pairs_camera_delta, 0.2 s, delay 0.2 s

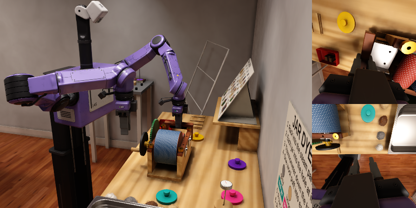R -116 97 1069, 1 95 32, -9 32 -94, 32. L 119 105 1460, 5 88 48, -25 48 -84, 21. Base. Camera 695, 0 -95 -32

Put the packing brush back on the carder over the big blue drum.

R: position x=-1 y=+0 z=+0 rotation rx=+0.0 ry=+0.0 rz=+0.0 | L: position x=-12 y=-89 z=-81 rotation rx=-3.6 ry=+0.0 rz=+1.3 grip=-21
